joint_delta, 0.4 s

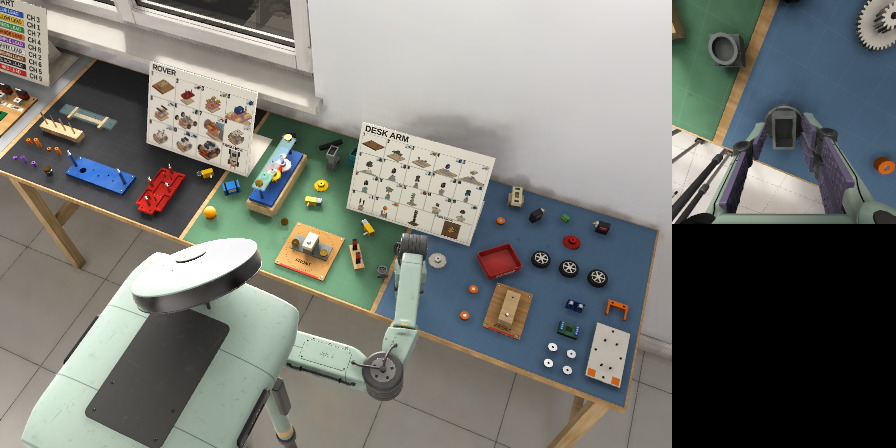R joints 93 92 -87 107 -87 92 -12, 601 -304 41, 0 1 -100, 45 -89 -1, 43. Torso joints 589. Base. Camera -279 -523 1669, 51 26 -82, 41 -91 -3

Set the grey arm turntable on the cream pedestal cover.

R500496493502491494502500
